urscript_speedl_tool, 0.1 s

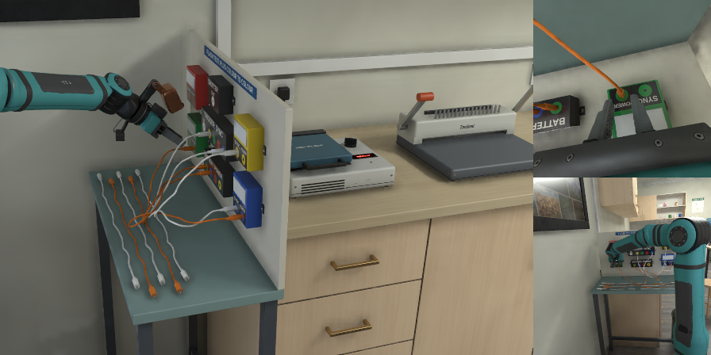R -217 657 1745, 72 64 27, -36 0 93, 27. Base. Camera 797, 1 40 92, 100 -3 0

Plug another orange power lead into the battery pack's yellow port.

speedl(in_tool([0.009, 0.014, -0.111, -0.52, -0.01, -0.43]), a=5)
rq_move(193)
set_base([-0.003, 0.001, 0.00])
